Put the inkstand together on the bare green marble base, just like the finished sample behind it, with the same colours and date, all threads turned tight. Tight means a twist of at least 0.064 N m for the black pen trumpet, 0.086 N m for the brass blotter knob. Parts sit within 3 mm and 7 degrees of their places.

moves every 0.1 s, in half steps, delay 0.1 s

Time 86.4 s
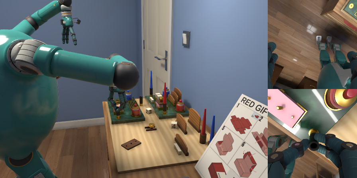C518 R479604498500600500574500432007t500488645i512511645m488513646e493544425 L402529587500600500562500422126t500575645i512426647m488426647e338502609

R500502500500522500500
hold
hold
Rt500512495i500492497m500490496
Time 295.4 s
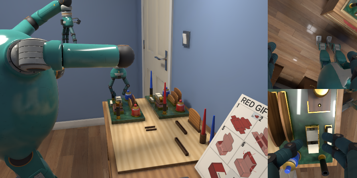C518 R478599542498600499401498483034t500474645i512525647m488525647e489535470 L402529587500600500562500422126t500575645i512426647m488426647e338502609

hold
R498500498
R494500497 B503500501
R489500493 B506499501
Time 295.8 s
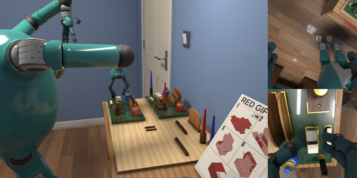C518 R478599542498600499401498483034t500474645i512525647m488525647e490535470 L402529587500600500562500422126t500575645i512426647m488426647e338502609

R487502492 B509498501
R484502488 B511497501
R480500486 B513497501
R476500487498502500500 B514497502
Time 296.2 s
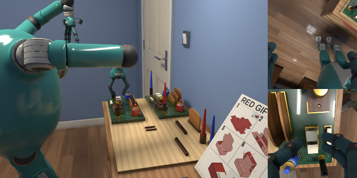C518 R478599542498600499402498483034t500474645i512525647m488525647e493535470 L405529589500600500563500422126t500575645i512426647m488426647e341502611

R476500487 B514497502
R478500486 B513498501
R482500486 B511498501
R485500490 B509498501
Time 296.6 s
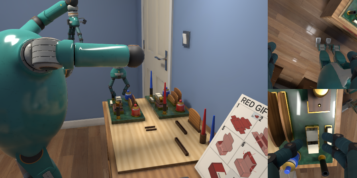C518 R478599542498600498401498483034t500474645i512525647m488525647e499535472 L410529592500600500563500422126t500575645i512426647m488426647e346502613

R487500491 B507498501
hold
R498500498
hold
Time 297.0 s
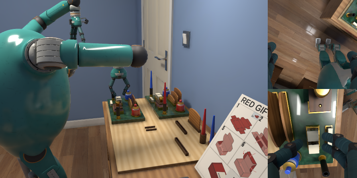C518 R479599542498600498401498483034t500474645i512525647m488525647e502535473 L412529594499600500563500423126t500575645i512426647m488426647e348502614

hold
hold
hold
E506503
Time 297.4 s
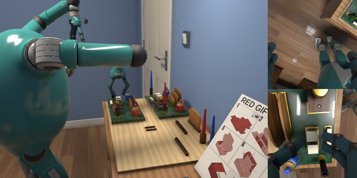C518 R478599542498600498401498483034t500474645i512525647m488525647e502535473 L412529593500600500563500423126t500575645i512426647m488426647e348502614

E526510
E550519
E563524
E553520
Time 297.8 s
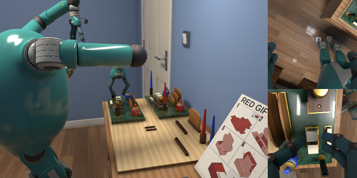C518 R478599542498600498401498483034t500474645i512525647m488525647e502536473 L412529593500600500563500423126t500575645i512426647m488426647e348502614

hold
hold
hold
hold
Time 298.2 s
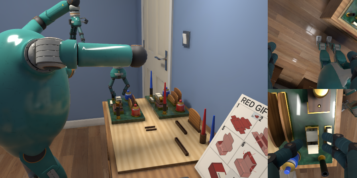C518 R478599542498600498402498483034t500474645i512525647m488525647e502536473 L412529593500600500563500423126t500575645i512426647m488426647e348502614

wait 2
R500498498i500499500m500499500
R505490493t500505500i500495500m500495500
R513482484
R531474462i500495500m500495500
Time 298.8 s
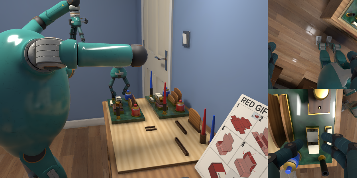C518 R479598541498600498402498483030t500476645i512523647m488523647e503535472 L412529593500600500563500423126t500575645i512426647m488426647e348502614

R551470439i500498499
R566470422t500506499i500495499m500495499
R575474413500500500500t500502500i500498500m500498500
R581476412t500505498i500496499m500496498
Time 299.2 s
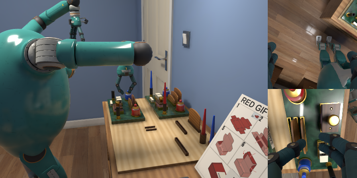C518 R491591527499600498401498483020t500481645i512519646m488518646e507531458 L412529593500600500563500423126t500575645i512426647m488426647e348502614

R585476415500500500500t500498501i500501501m500501501
R588474419e494468412
R592476422500500498500t500497501m500502501
R593480426m500501500
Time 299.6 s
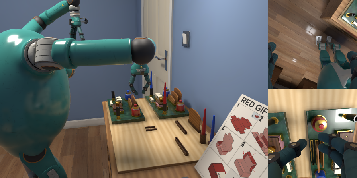C518 R510586508499600499401499483021t500481645i512518647m488518647e507525437 L412529593500600500563500423126t500575645i512426647m488426647e348502614

R595488427500500500500
R599496431
R602506436500500498500
R604514438
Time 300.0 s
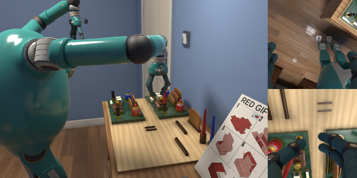C518 R531584492499600499402499483022t500480645i512519647m488519647e505522424 L412529593500600500563500423126t500575645i512426647m488426647e348502614

R607516443500500498500e500504498
R608518447e504508513
R609520451e508516528
R601522456500500498500e510520538
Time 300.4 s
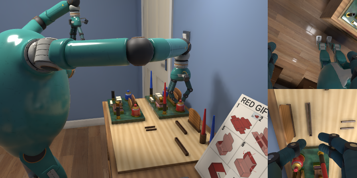C518 R554587479499600499401499483022t500480645i512519647m488519647e505524424 L412529593500600500563500423126t500575645i512426647m488426647e348502614

R587526466e510522550
R558522481501498496500
R528520492
R511512498
